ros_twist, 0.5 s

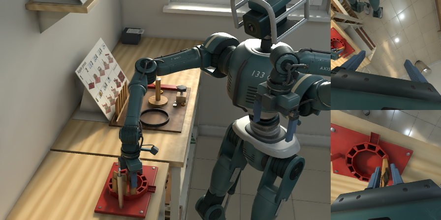R 550 -97 94, -1 1 -100, 24 97 1, 28. L 334 319 479, 0 0 -100, 0 100 0, 110. Base. Camera 1185 964 1158, -51 -69 -52, -81 59 1

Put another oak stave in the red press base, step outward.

right_twist: {linear: {x: -0.024, y: -0.070, z: 0.135}, angular: {x: 0.00, y: 0.00, z: -0.27}}
right_gripper: {position: 0.028}
left_twist: {linear: {x: 0.000, y: 0.000, z: 0.000}, angular: {x: 0.00, y: 0.00, z: 0.00}}
left_gripper: {position: 0.110}
cmd_vel: {linear: {x: 0.000, y: 0.000}, angular: {z: 0.000}}
